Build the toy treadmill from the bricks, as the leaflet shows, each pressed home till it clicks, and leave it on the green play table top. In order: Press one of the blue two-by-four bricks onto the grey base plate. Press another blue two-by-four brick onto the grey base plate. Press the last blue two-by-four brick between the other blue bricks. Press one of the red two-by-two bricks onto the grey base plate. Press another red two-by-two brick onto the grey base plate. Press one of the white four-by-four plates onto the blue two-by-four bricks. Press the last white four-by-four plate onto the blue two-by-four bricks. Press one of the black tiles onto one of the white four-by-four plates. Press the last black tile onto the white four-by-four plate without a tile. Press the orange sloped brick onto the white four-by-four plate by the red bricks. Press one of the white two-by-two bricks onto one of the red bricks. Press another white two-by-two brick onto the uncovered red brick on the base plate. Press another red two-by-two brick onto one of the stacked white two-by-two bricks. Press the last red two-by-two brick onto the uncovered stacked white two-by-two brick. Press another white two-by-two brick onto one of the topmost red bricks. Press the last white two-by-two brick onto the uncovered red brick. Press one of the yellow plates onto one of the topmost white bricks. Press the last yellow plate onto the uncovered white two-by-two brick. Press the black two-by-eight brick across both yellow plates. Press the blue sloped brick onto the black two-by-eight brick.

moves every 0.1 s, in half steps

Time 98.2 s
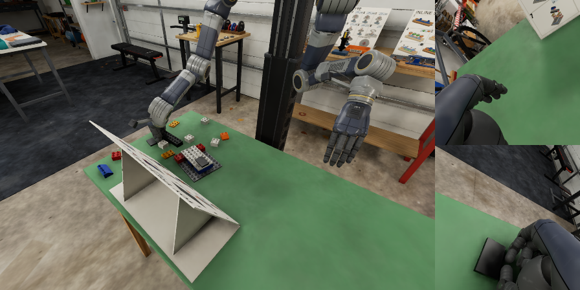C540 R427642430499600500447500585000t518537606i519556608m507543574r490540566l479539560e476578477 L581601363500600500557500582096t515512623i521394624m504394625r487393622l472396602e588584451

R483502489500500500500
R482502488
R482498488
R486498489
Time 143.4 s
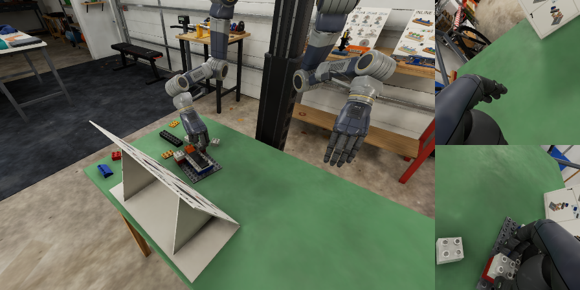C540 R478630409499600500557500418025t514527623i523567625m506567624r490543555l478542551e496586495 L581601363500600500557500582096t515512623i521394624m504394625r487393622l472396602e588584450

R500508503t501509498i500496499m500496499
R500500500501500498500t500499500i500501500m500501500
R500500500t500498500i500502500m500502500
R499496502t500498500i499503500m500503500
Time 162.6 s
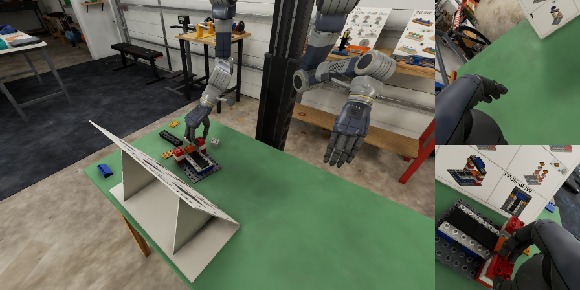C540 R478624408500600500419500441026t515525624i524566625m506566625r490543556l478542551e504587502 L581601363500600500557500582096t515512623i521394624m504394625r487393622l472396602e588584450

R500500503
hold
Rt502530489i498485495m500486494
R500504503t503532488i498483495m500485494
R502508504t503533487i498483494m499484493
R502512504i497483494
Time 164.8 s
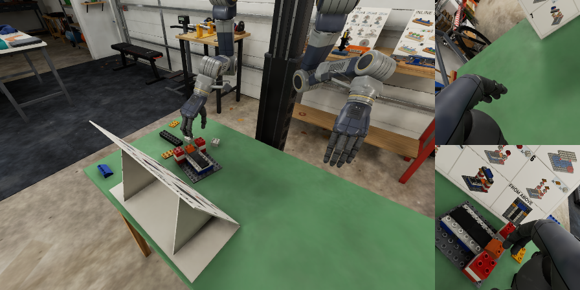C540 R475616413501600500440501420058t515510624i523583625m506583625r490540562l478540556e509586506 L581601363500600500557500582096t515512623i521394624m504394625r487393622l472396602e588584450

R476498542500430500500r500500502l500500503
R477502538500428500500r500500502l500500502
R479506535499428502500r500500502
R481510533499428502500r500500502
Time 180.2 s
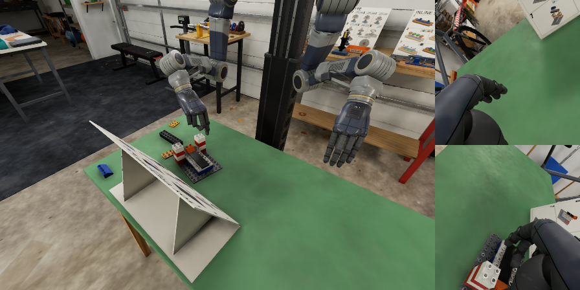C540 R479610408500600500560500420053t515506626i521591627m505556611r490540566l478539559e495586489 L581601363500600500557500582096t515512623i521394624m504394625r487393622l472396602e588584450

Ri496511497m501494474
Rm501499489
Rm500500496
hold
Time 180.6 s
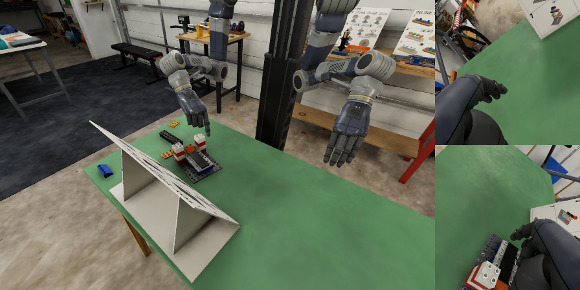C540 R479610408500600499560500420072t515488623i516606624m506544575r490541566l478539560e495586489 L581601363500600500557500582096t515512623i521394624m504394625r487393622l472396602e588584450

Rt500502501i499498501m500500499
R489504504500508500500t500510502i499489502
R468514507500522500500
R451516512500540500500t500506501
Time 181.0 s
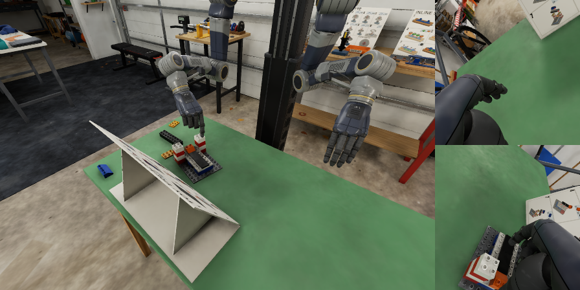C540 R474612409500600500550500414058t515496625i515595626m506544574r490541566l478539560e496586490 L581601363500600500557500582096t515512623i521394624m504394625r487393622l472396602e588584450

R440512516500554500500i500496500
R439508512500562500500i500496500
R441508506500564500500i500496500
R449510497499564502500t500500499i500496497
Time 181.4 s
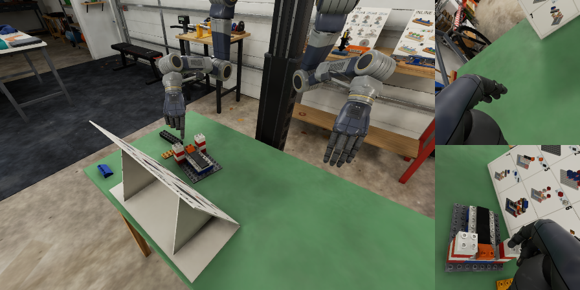C540 R462614411501600500512500401055t515497625i515591626m506544574r490541566l478539560e500587494 L581601363500600500557500582096t515512623i521394624m504394625r487393622l472396602e588584450

R453514488499564502500t500502499i500496495
R460522480500564500500t500503499i500496492
R466530475500564500500t500504500i500496493
R475538474500564503500t500505499i500496492
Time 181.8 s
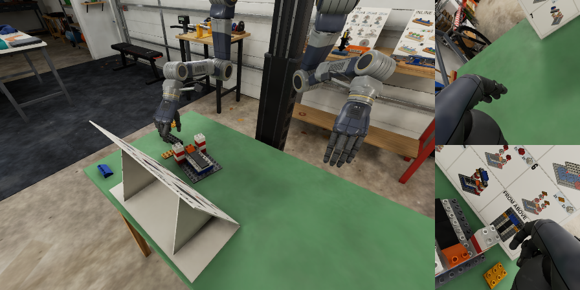C540 R452619406501600500459500409047t515501624i515583616m506544574r490541566l478539560e501587494 L581601363500600500557500582096t515512623i521394624m504394625r487393622l472396602e588584450

R482546475500562503500t500506496i500496493
R489552478499558502500t500506493i501496492
R494552485499552502500t500505492i501496495
R498548490499540502500t500505492i501495498
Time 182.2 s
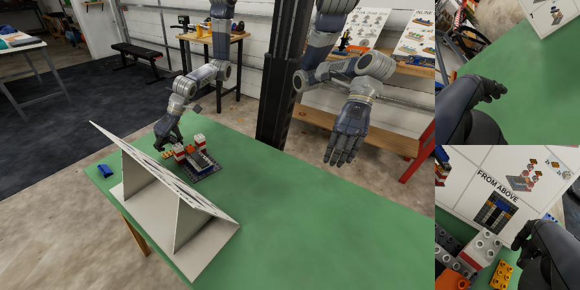C540 R449631402500600500425500433036t515509616i516578607m506544574r490541566l478539560e500587492 L581601363500600500557500582096t515512623i521394624m504394625r487393622l472396602e588584450

R500540497500528500500t500505492i501495500
R500526500500518500500t501505493i501495500
R502510501t501504494i501495500
Rt501504497i500495500
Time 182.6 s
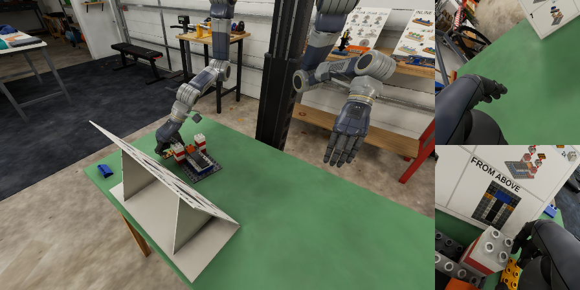C540 R449635401500600499419500442026t516516607i517571608m506544574r490541566l478539560e499587491 L581601363500600500557500582096t515512623i521394624m504394625r487393622l472396602e588584450

R502500501t500505498i500495500
Rt500505499i500495500
Rt501505500i501495500
R500500503t501504500i501495500
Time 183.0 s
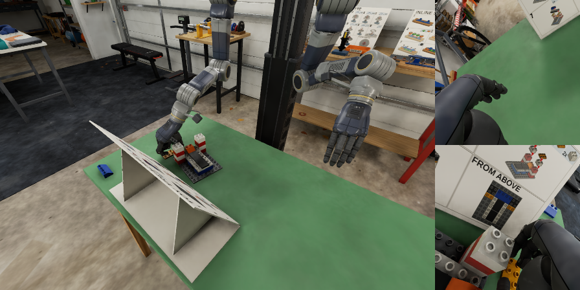C540 R449636401500600500419500442017t517522606i518565608m506544574r490541566l478539560e499587491 L581601363500600500557500582096t515512623i521394624m504394625r487393622l472396602e588584450

R500510503t501505500i501495500
R500520500502502501500i500495500
R500522500t500504500i500495500
R500520500t500504500i500496500
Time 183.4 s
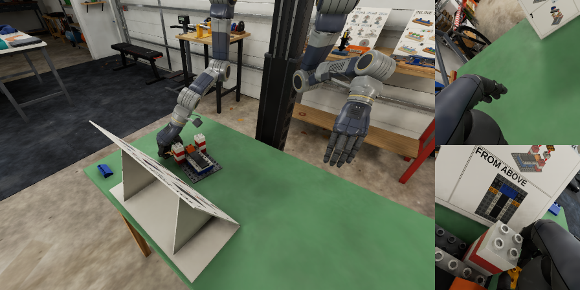C540 R449640401499600500418500442009t517527606i518559608m506544574r490541566l478539560e499586490 L581601363500600500557500582096t515512623i521394624m504394625r487393622l472396602e588584450

R502522501t500505500
R500518503500502500500t500505500
R495510509t500505500
R487502515t500504500
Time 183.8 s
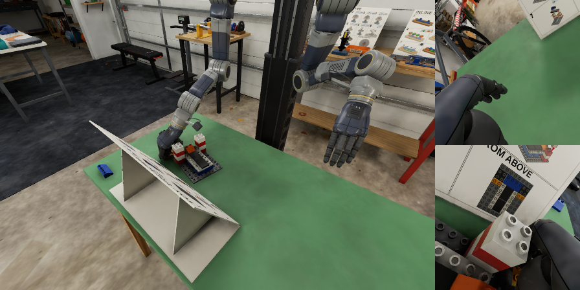C540 R448643402500600500418500443002t517533607i518557608m506544574r490541566l478539560e499586490 L581601363500600500557500582096t515512623i521394624m504394625r487393622l472396602e588584450

R486498520t500504500
R486498520t500500499i500499500
R486500517t501505497i501494497m500500499r500500499l501500498
R487500515t501509494i502489494m500500497r500500497
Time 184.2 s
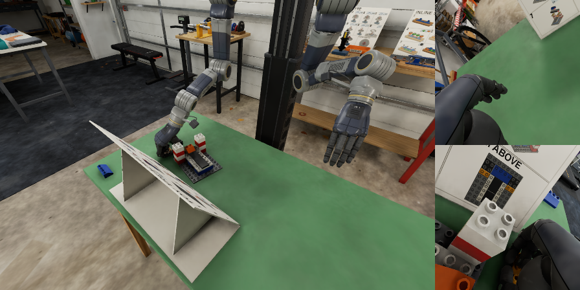C540 R445643406500600500418500443000t517538605i519553606m506544573r490540565l479539559e500587492 L581601363500600500557500582096t515512623i521394624m504394625r487393622l472396602e588584450

R493498512t501500500i500499500m500500501r500499500l501500500
R499496504t500502500i500499500m500500499r500500499l500500499
R503486500t500498503i499505503m500500502r500500502l500500501
R504474495l500500501
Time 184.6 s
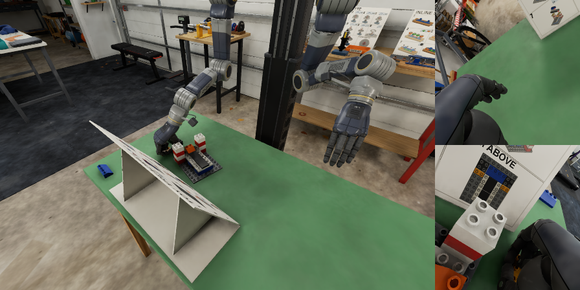C540 R445641406500600501418500443000t518538606i519554607m506543573r490540565l479539559e500587493 L581601363500600500557500582096t515512623i521394624m504394625r487393622l472396602e588584450

R503466500
R499464504
R498478506
hold
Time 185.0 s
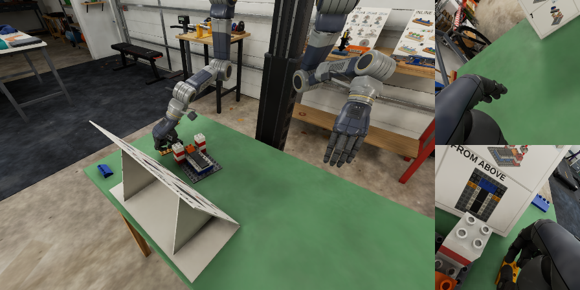C540 R445635407500600500418500443000t518537607i519556608m506543574r490540566l479539559e500587493 L581601363500600500557500582096t515512623i521394624m504394625r487393622l472396602e588584450

hold
R500498500500496500500i500501500
R500494500500484500500t500491500i499509500
R499490502500470500500t499484500i498517499
R497486503500452500500t498482501i498518499
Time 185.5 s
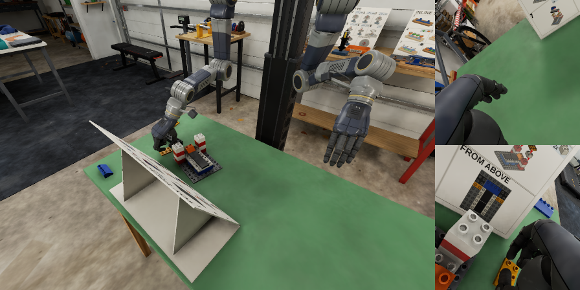C540 R444635406500600501425500434010t517529607i518565608m506543574r490540566l479539559e501587493 L581601363500600500557500582096t515512623i521394624m504394625r487393622l472396602e588584450

R497486503500438500500i498513500
R493488505498434499500t498493500i499506500
R491490505498434499500
R489496504500432500500t500499499
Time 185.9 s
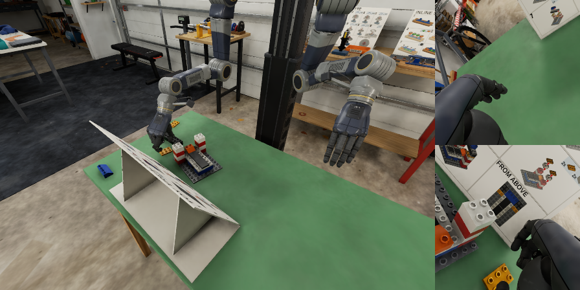C540 R443632407500600500458500409029t515517607i516578607m506543574r490540566l479539559e498587492 L581601363500600500557500582096t515512623i521394624m504394625r487393622l472396602e588584450

R490500502500432500500
R491500505500432500500
R491502505500432500500
R491504505500432500500
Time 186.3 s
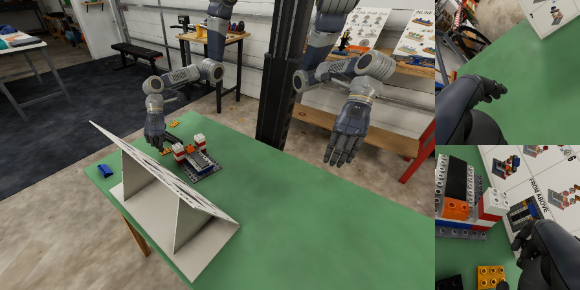C540 R441633408500600501514501401029t516516607i516578607m506543574r490540566l479539559e489584486 L581601363500600500557500582096t515512623i521394624m504394625r487393622l472396602e588584450

R492506504500434500500
R492506504498442499500
R495508503498452499500
R497508503500464500500
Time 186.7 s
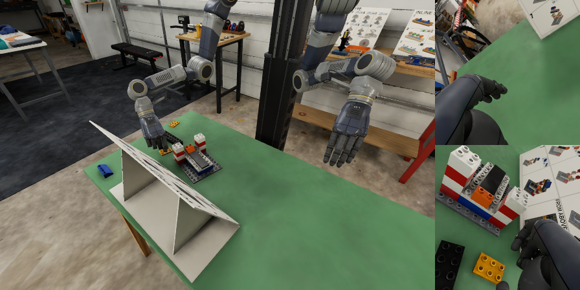C540 R439634408500600500555500417029t516516607i516578607m506543574r490540566l479539559e477580479 L581601363500600500557500582096t515512623i521394624m504394625r487393622l472396602e588584451

R499506502500474500500
R502502501500486500500
R502500501
hold
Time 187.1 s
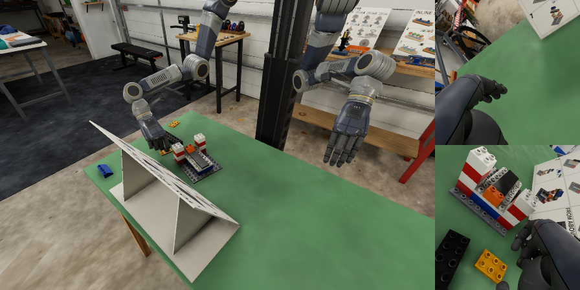C540 R439635408500600500565500424029t516516607i516578607m506543574r490540566l479539559e474578477 L581601363500600500557500582096t515512623i521394624m504394625r487393622l472396602e588584451

hold
R502514504500512500500t501504500i501496500
R502532507500522500500t501505499i501495500
R502536507500516500500t501504500i501495500
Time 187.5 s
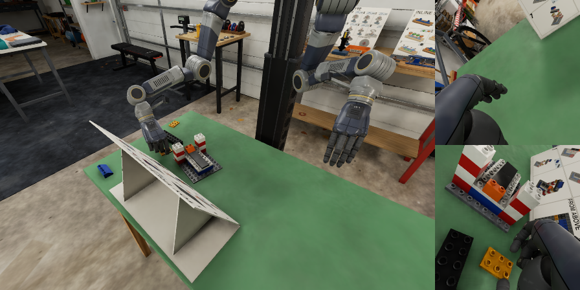C540 R439639409500600500559500419024t516519606i517575607m506543574r490540566l479539559e476579479 L581601363500600500557500582096t515512623i521394624m504394625r487393622l472396602e588584451

R502530504499506502500t500503500i500495500
R502518501t500502500i500495500
Rt500502500i500495500
Ri500496501
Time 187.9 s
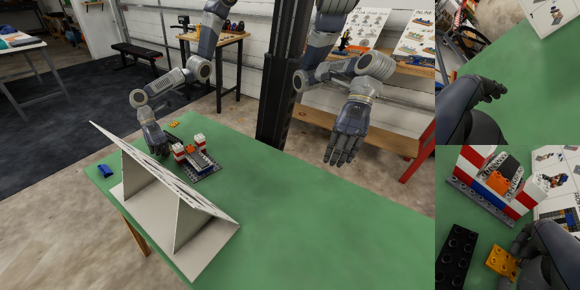C540 R439643409500600500557500418018t516523606i517568607m506543574r490540566l479539559e477579479 L581601363500600500557500582096t515512623i521394624m504394625r487393622l472396602e588584451

R502500501t501503500i501496501
Rt500500499i500499500
Rt500503499i500497499m500500498r500500498l500500499
Rt500506498i501494497m500500497r500500497l500500497
Rt500507498m500500497r500500497l501500497
R502496501t501508498i502492497m500500497r500500497l501501497
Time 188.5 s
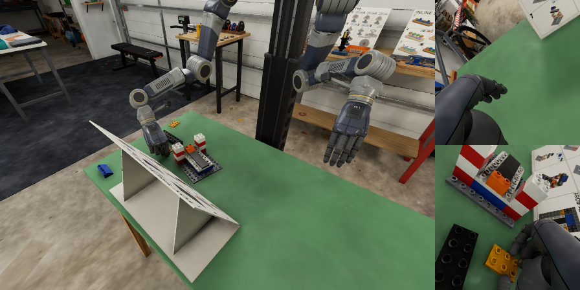C540 R439643409500600500557500418015t517525606i517567607m506543571r490540563l479539557e477579479 L581601363500600500557500582096t515512623i521394624m504394625r487393622l472396602e588584451

R502492501i501491497m500500497r500500497
R502484501m500500497r500500497l500500498
R502476501m500500497r500500497l500500498
R502468501
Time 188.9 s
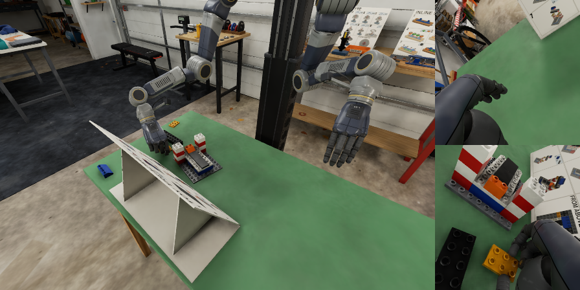C540 R439641409500600500557500418015t517525607i517567608m506544568r490540560l479540555e477580479 L581601363500600500557500582096t515512623i521394624m504394625r487393622l472396602e588584451

R502464501m500500497r500501497l500501498
R502476501
hold
R499498502t500508497m500501498r499501499l500501499
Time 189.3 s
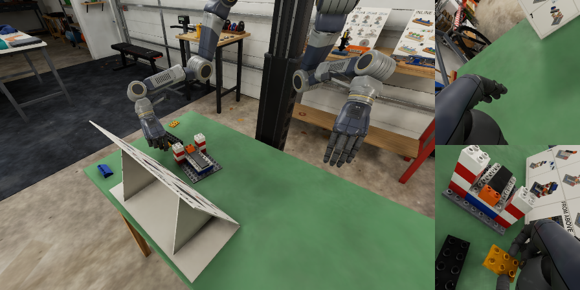C540 R439635409500600500557500418015t518525607i517567608m506544565r490541557l479541552e477580480 L581601363500600500557500582096t515512623i521394624m504394625r487393622l472396602e588584451

hold
R502494501500504500500
R503476500501516498500t499508496m500501499r500502499
R504456498501534498500
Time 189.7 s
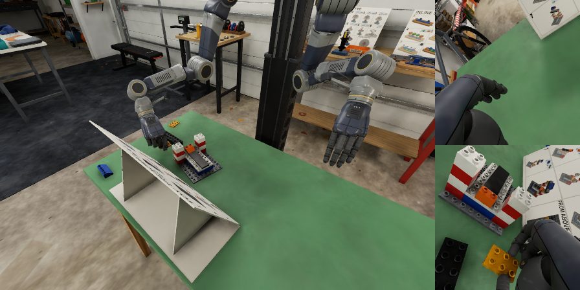C540 R439634409500600500554500416016t517525607i517567608m506545563r490542557l478542551e478580480 L581601363500600500557500582096t515512623i521394624m504394625r487393622l472396602e588584451

R509446495503552500500
R518442491503564497500
R523446485503570497500
R525454482503572497500
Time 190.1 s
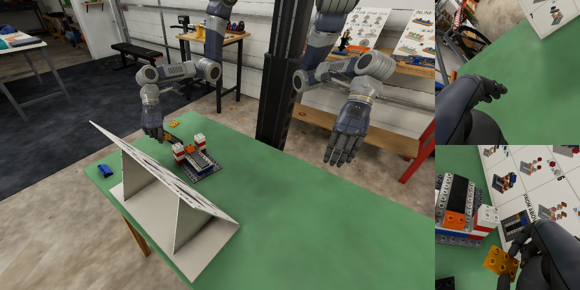C540 R442621407502600502510502400016t517525607i517567608m506545562r490543556l478542551e488584485 L581601363500600500557500582096t515512623i521394624m504394625r487393622l472396602e588584451

R531464479501570496500
R536470475500570497500
R541478472500572497500
R543486470498570496500
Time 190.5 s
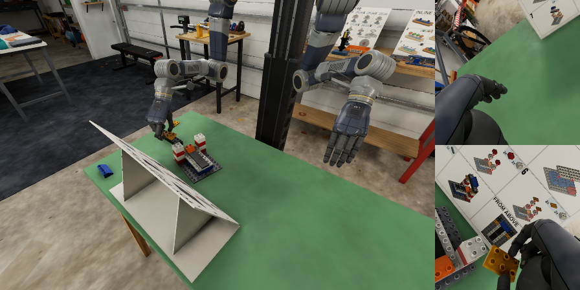C540 R450615401505600500457502410016t517525607i517567608m506545562r490543556l478542551e496586488 L581601363500600500557500582096t515512623i521394624m504394625r487393622l472396602e588584450

R543498470498562496500
R538508472500554497500
R528518482500542497500
R516524490498528499500
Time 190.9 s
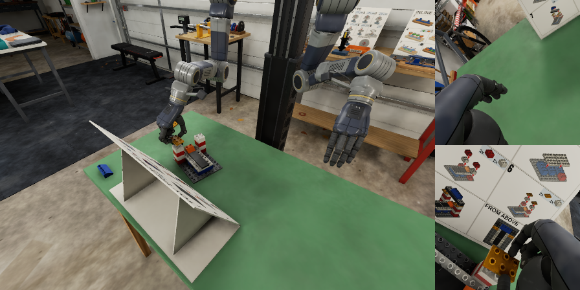C540 R458616395507600497425503433016t517525607i517567608m506545562r490543556l478542551e497586486 L581601363500600500557500582096t515512623i521394624m504394625r487393622l472396602e588584450

R507516498498514499500
hold
R500500503
hold
hold
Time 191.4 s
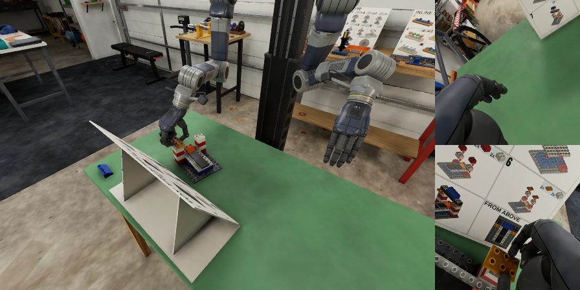C540 R459619394507600496421503438016t517525607i517567608m506545562r490543556l478542551e497586486 L581601363500600500557500582096t515512623i521394624m504394625r487393622l472396602e588584450

R502506501499504502500
R502512501495506503500
R500512503
R499508502497502500500
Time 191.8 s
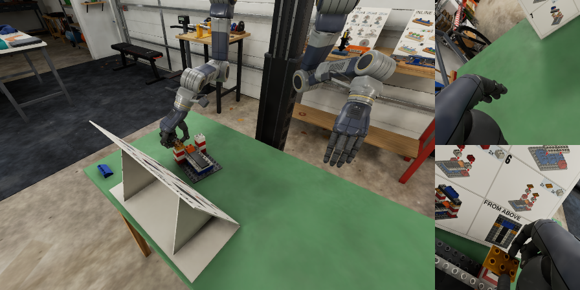C540 R459621394506600494420501440016t517525607i517567608m506545562r490543556l478542551e498586488 L581601363500600500557500582096t515512623i521394624m504394625r487393622l472396602e588584450

hold
hold
R500504503t500509496i502489495m500500501
R502508504t501515493i503483491m500499501r500500501
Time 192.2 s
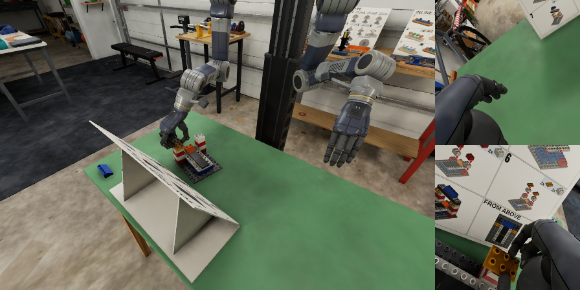C540 R458621394506600493419500441016t516525607i517567608m506545563r490543556l478542551e498586488 L581601363500600500557500582096t515512623i521394624m504394625r487393622l472396602e588584450

R502512504t502519492i504481489
R502516507501500498500r499500500
R504520508503500497500r500500499
R505522507m500501499
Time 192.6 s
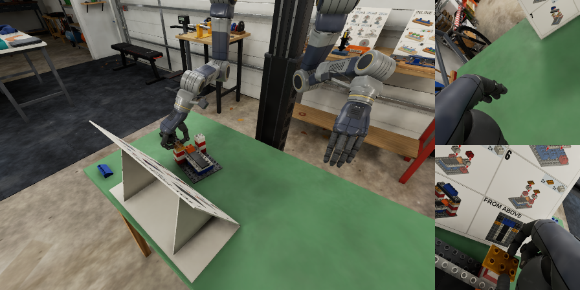C540 R458622395506600493419501441016t517525607i519567607m506545563r490543556l478542551e498586488 L581601363500600500557500582096t515512623i521394624m504394625r487393622l472396602e588584450

R505520507
hold
hold
R503508503t500510497i500490496
R503502500503500500500t500501500i500499500
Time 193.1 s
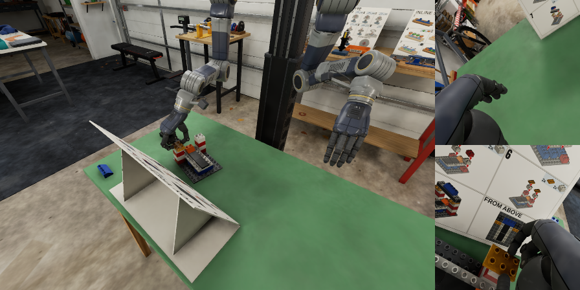C540 R458623395506600493419501441016t517525607i519567607m506545562r490543556l478542551e498586488 L581601363500600500557500582096t515512623i521394624m504394625r487393622l472396602e588584450

R502500501502500501500t500498500i500501500
R502496501t500497500i500503500
R502478501t500495500i500504500
R501460506t499493500i499509500m500499503r500499502l500499501
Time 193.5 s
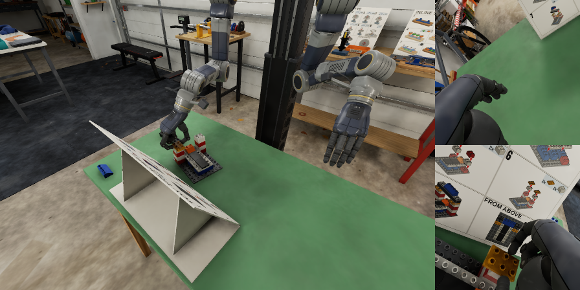C540 R458622394506600494419501441020t517523607i519569607m506545562r490543556l478542551e498586488 L581601363500600500557500582096t515512623i521394624m504394625r487393622l472396602e588584450

R496466527500508500500i498508500m500498507r500500504l500499504
R488484555500518500500i498505500m500498507r500499503l500499503
R481504586502532501500m500499507r500498506l501499505
R476518607503546503500m500500505l501499504
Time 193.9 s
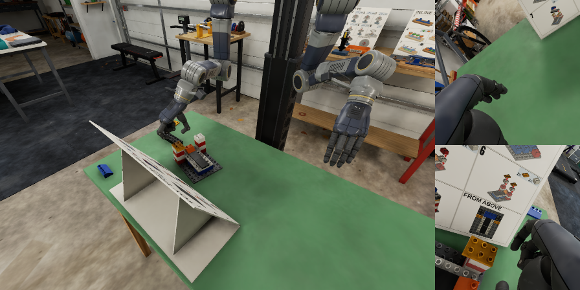C540 R456617405505600493412501452029t516517607i517578607m506543571r490541561l478540555e501587494 L581601363500600500557500582096t515512623i521394624m504394625r487393622l472396602e588584450

R476526617505556504500r500499505l501499504
R476530617506562502500r500500502l500500502
R476532615506564502500r500500502l500500501
R474534613506564499500
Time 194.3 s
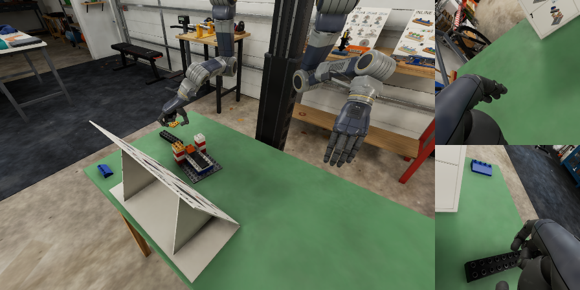C540 R451622427501600495401500489029t516516607i516578607m506543574r490540565l479539559e509586505 L581601363500600500557500582096t515512623i521394624m504394625r487393622l472396602e588584450

R474534613506564499500m500500501
R475534612506560499500
R480534600504548501500
R483530584504534501500
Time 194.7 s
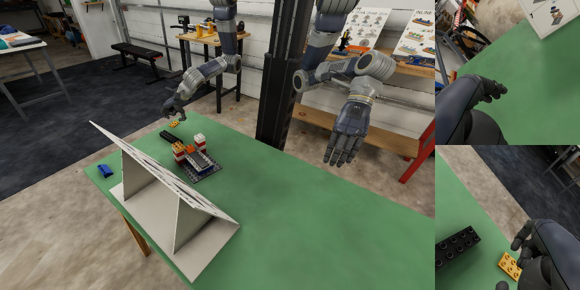C540 R445631454500600498407500538029t516516607i516578607m506543574r490540566l479539559e514585511 L581601363500600500557500582096t515512623i521394624m504394625r487393622l472396602e588584450

R488526562503522500500
R491520542503514500500
R497512523
R499504507500502500500
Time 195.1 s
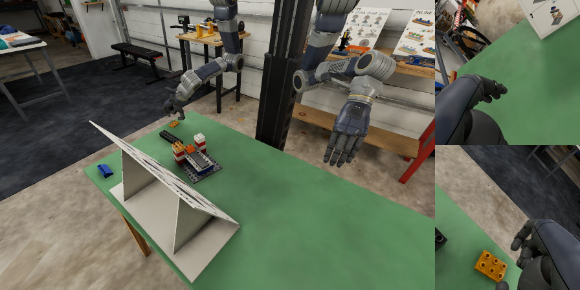C540 R443635464500600500412500548029t516516607i516578607m506543575r490540566l479539559e517584512 L581601363500600500557500582096t515512623i521394624m504394625r487393622l472396602e588584450

hold
hold
hold
hold
R501518498t500505499i500495500
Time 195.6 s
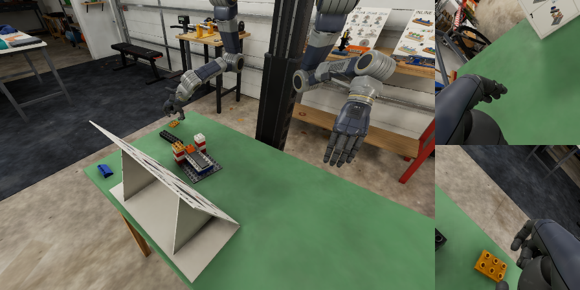C540 R443636464500600500413500549029t516517607i516578607m506543575r490540566l479539559e517584512 L581601363500600500557500582096t515512623i521394624m504394625r487393622l472396602e588584450

R500536497500502500500
R500538500t500505500i500495500
R502528501t501503500i501495500
R502516501i501495500
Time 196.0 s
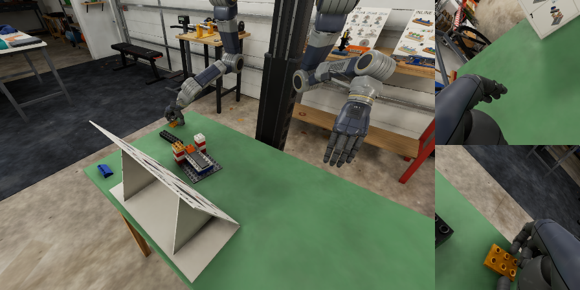C540 R443643464500600500413500549019t517523606i517570607m506543575r490540566l479539559e516585512 L581601363500600500557500582096t515512623i521394624m504394625r487393622l472396602e588584450

Ri500495500
Rt500503500i500496500
Ri500498501
Rt500501500i500499500m500500499r500500499
Rt500503499i501496499m500500497r500500497l500500498
